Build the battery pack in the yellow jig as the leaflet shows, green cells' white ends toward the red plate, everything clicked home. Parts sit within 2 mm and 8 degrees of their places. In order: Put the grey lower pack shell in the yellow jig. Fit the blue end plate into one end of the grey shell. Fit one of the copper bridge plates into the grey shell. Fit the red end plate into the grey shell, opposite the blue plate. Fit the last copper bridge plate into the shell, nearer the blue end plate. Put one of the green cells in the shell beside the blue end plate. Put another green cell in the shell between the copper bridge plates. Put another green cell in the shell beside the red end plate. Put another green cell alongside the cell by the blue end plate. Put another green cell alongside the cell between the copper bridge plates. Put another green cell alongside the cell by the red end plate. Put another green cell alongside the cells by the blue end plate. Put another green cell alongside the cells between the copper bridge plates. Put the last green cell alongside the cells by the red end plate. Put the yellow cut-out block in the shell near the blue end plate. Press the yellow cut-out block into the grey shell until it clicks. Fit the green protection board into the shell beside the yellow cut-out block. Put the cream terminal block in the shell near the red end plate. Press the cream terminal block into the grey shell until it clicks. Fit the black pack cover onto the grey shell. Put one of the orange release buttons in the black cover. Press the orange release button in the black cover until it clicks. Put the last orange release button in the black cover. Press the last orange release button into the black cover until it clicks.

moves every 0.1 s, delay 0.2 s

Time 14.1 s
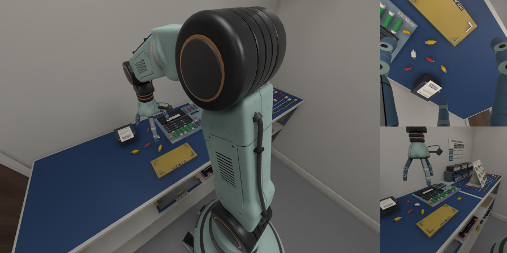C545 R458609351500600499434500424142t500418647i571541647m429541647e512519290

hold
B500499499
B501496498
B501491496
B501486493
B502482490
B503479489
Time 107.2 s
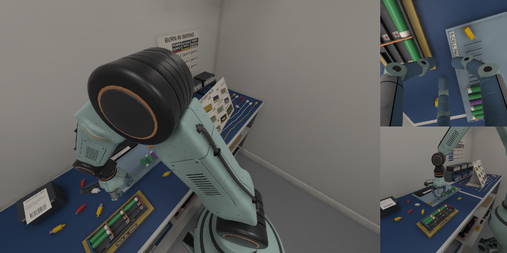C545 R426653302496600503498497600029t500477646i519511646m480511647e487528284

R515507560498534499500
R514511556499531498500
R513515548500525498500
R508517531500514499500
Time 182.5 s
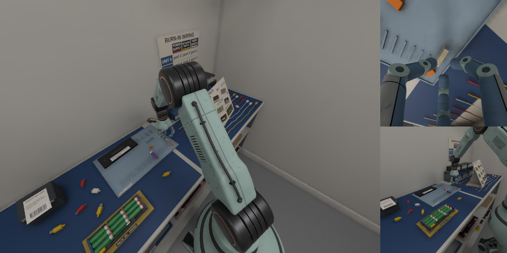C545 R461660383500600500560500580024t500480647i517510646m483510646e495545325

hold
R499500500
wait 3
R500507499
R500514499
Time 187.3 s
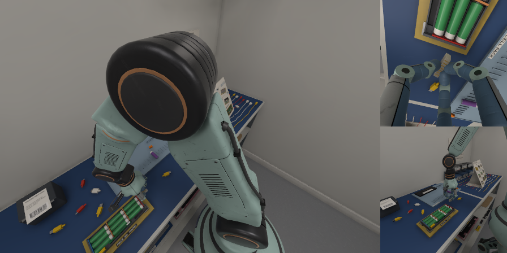C545 R447654292508600505434501575005t500486647i506506644m494506644e495524282

R496514478498496500500i490490492m510491492
R498514492
R499509499499500500500
hold
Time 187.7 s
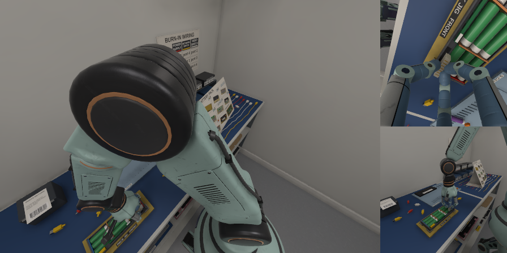C545 R446660277509600504424504565005t500486647i506506644m494506644e490526277

hold
hold
R502504500502500502500
R502507499504500504500
R501506498
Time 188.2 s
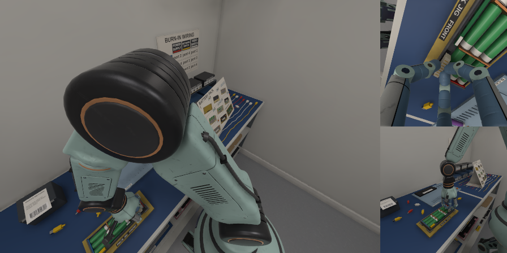C545 R445661277509600504424504565005t500486647i506506644m494506644e488527277

R500505498
hold
R499502498
R500502499497500503500
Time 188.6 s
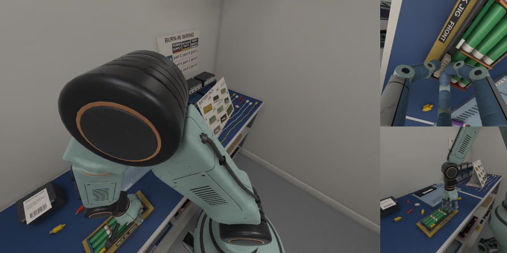C545 R446664277505600507424499565005t500486647i506506644m494506644e487527276

R501502501495500505500
hold
R500501500499500501500
hold
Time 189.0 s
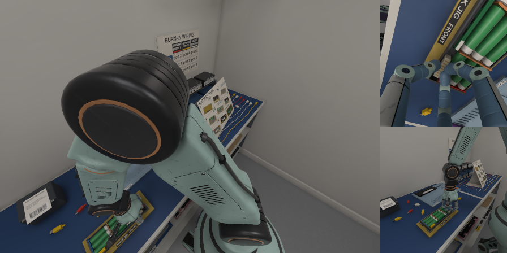C545 R445664277501600504424499565005t500487647i506506644m494506644e487527277

R500500500
Rt500510495i492493495m508493495
Rt500503498i497498498m503498498
Rt500499500i501501500m499501500
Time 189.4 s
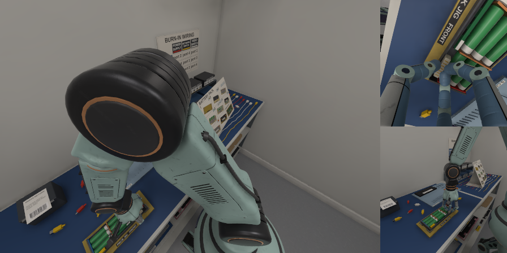C545 R445665277500600503424498565005t500487647i506506644m494506644e488527277

Rt500497500i503502500m497502500
Rt500496500i504502500m496502500
hold
Rt500499500
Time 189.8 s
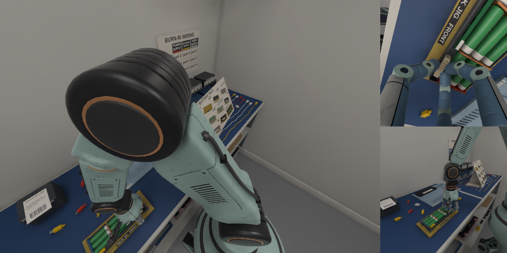C545 R445664277500600503424499565008t500484647i507507644m492507644e488527277

Ri503502501
R500499500m498502501
R500494500
R499489501501500501500m499501501
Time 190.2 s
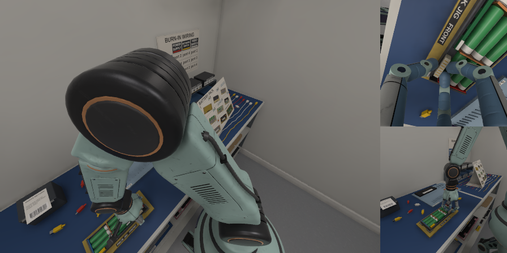C545 R445664277500600503424499565013t500482647i509508644m490508644e488527277

R497490504505500506500i503500501m498500501
R495495506509500512500i504500502m497500502
R494499505509500513500m497500502
R496504501i503500501m497500501
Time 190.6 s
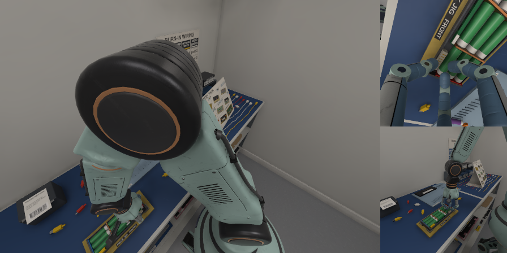C545 R444661278494599508425490565016t500482647i512509645m488509645e491525276

R499510500
R500514500
R500515500t500497501
R498512502t500493503
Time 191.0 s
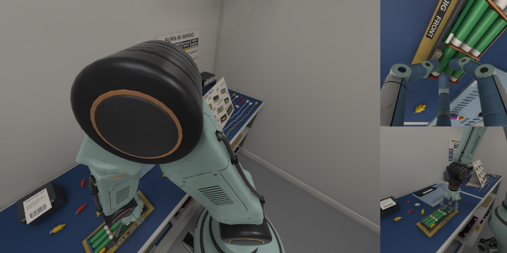C545 R443663279485598514426480564017t500486645i516509646m485509647e491524275

R497507503t500490506
R497500503t500488507
R497493503t500487507i500500501
R498489502t500487506
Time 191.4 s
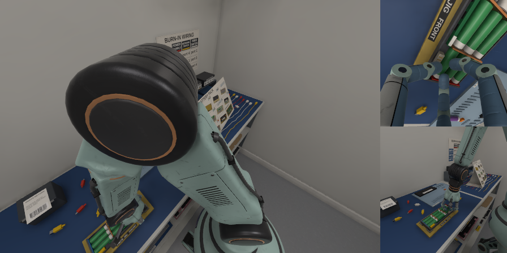C545 R443663279485598514426480564017t500487644i516509646m484510646e491525275

R499490501t500490503
R500494500t500502499
Rt500506498
Rt500506498
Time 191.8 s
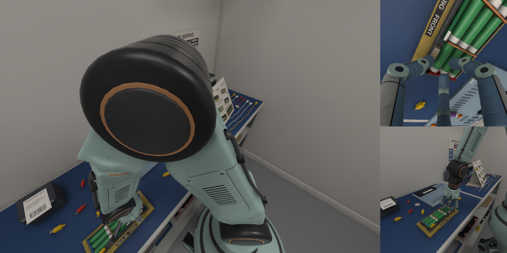C545 R443660279485598514426480564026t500474649i516509647m484509646e494523275

hold
R499499502500499500500t500499499i502501500m498501500
R496496507
R492494514500497500500m498501500
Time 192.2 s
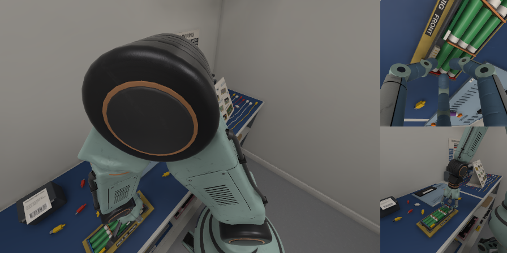C545 R443660279485598514426480564021t500481647i516509647m484509646e494523275

R487494524501492499500
R482494532501487497500
R479496537501482496500
R477497540502477495500
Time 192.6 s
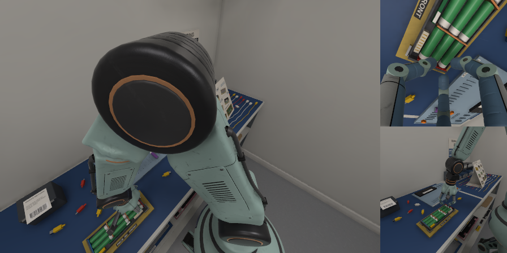C545 R438657287485598513420480557025t500479647i518510647m482511646e495523277

R476498543502474495500
R475499546502473495500
R473499549501471494500
R471500552501468494500
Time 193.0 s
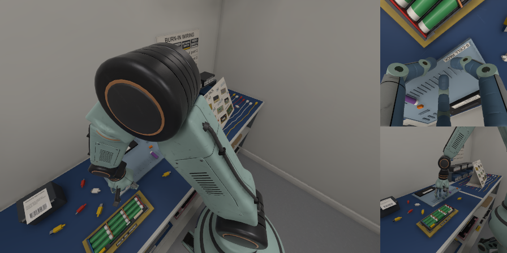C545 R428656305489599509404487526025t500479647i518510647m482511647e490527285

R469500554501467495500
R469501555500466495500
R469501556500466496500
R469502556500466496500
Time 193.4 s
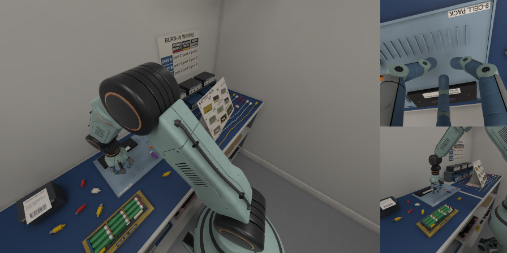C545 R414655327494600505403495478025t500479647i518510647m482511647e480536295

R469503554499467497500
R471504550499470497500
R475504543500478498500
R481505534500486500500
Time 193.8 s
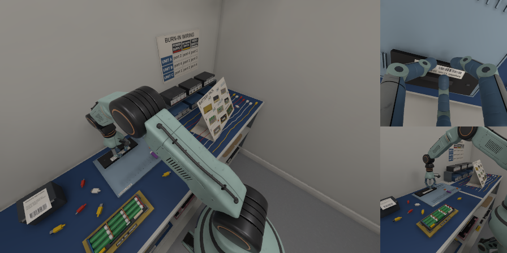C545 R401656351499600500425499434025t500479647i518510647m482511647e470554309

R488506522501493501500
R493505511
R497502504501499500500
R499500501500500500500
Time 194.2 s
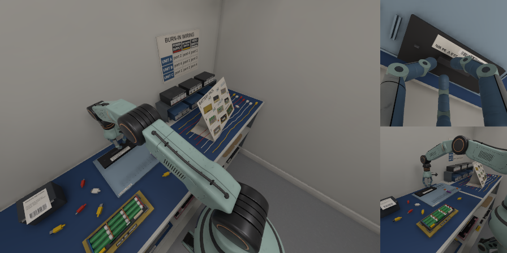C545 R394659364500600499439500421025t500479647i518510647m482511647e463573317

hold
hold
R500505500
R500510500501500500500
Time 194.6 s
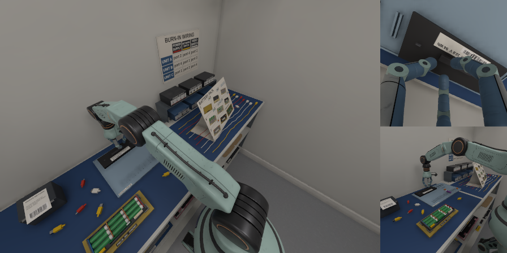C545 R393659364500600499439500421025t500479647i518510647m482511647e462575318

R500513500
R500514500
R500513500
R501510500
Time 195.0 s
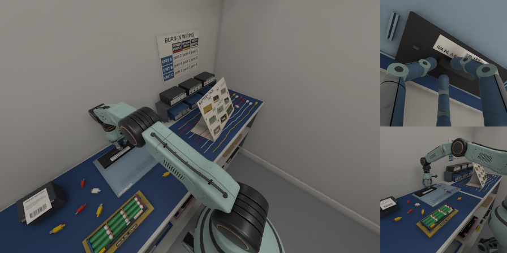C545 R393663364500600500439500421025t500479647i518510647m482511647e462576318

R501506500
R500502500
R500502500500501500500t500505500i496498500m504497500
hold
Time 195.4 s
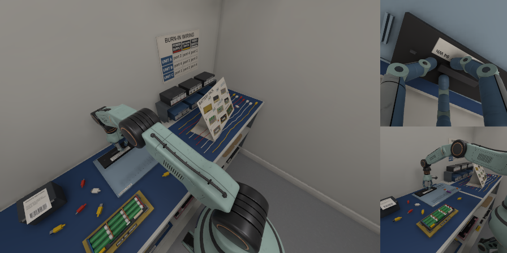C545 R393666364500600500439500421025t500479647i517510646m482511646e461578318

Rt500505500i496498500m504497500
Rt500505500i496497500m505498500
Rt500500499i496497500m501500500
R500503500t500499500i496497500
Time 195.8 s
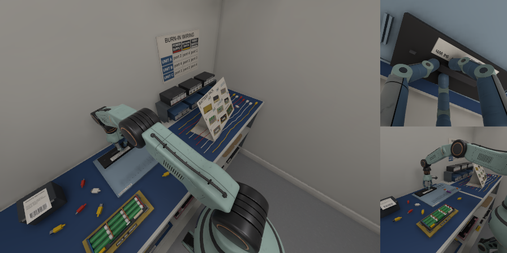C545 R393666364500600500438500421017t500484647i515509647m485509647e462578318

Rt500505498i495497497m506496497
Rt500512495i489494493m513493493
Rt500517492i483491489m520489488
Ri483490489m519489488
hold
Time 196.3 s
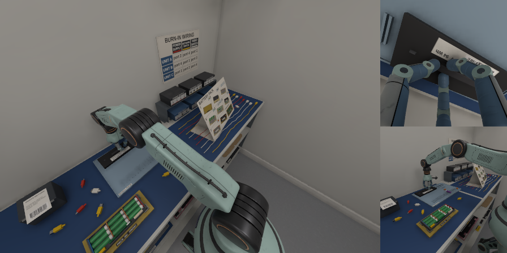C545 R393667364500600500438500421013t500485646i512507646m486508646e461578318

hold
Rm518489489
hold
hold
hold
R500500500
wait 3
Rt500508496i489494494m511493494
Rt500501499i498499499m502499499
Rt500498500i501501500m499501500
Rt500497500i503502500m497502500
Rt500496500i504502500m496502500
hold
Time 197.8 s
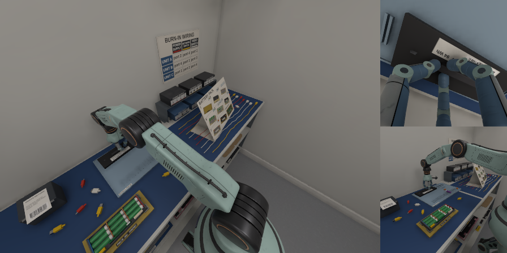C545 R393667365500600500438500421015t500485646i513507646m486508646e462578318

Ri502501500m498501500
hold
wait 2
R499501500
R499502500500499500500t500504501i497499501m503498501
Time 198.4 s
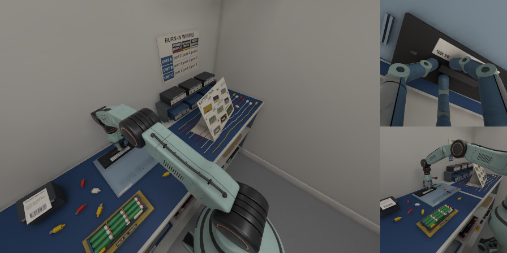C545 R393667365500600500438500421022t500482646i517509646m483510646e462578318

hold
Rt500504500m504498500
Rt500506500i495497500m505497500
Rt500506500m505497500
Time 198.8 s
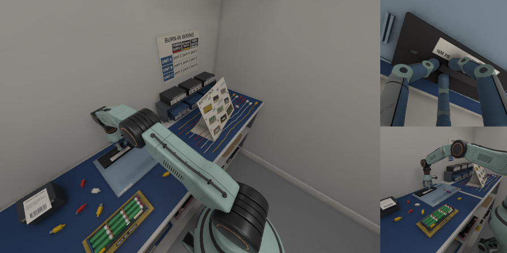C545 R393666365500600501439500421018t500484647i515509647m484509647e461578318

Rt500501500i495497500m500500499
Rt500506496i493496495m508495495
Rt500512493i486492491m515491491
Rt500517490i481490487m520489487
